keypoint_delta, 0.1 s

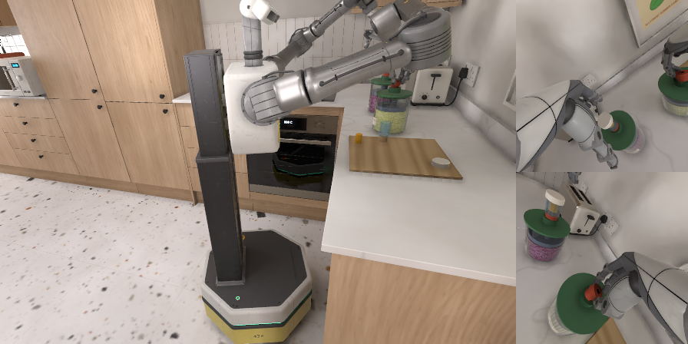R 518 210 1068, 2 100 0, 95 -2 30, 18, tips 16 34 133, 31 72 137, 6 65 135, -11 47 60. L 540 106 1320, 0 100 0, -95 0 32, 104, tips 9 10 133, 25 -112 135, 6 -113 135, -11 -113 131. Base. Camera 1311, -3 47 88, 100 6 0

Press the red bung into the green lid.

R500518504511499503484500495t504539481i490469487m499481488r500499500 L501501501500500500500500500
